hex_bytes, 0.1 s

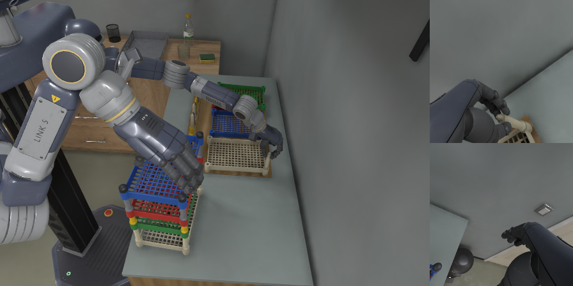R -72 420 347, 0 100 0, 95 0 -30, 96, tips 15 -12 123, 21 106 124, 4 106 125, -13 107 122, -28 104 102. L 239 819 762, 0 100 0, -100 0 5, 8, tips 15 -36 124, 23 -58 125, 6 -58 125, -10 -43 56, -22 -42 51. Base. Camera 945, 3 71 71, 100 -4 0

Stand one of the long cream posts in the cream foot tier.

800800800800800800000800800800800800800800800800800800800800800800800800800800800800EE281084A8148027D680C8017C6813800800800800800800800800800
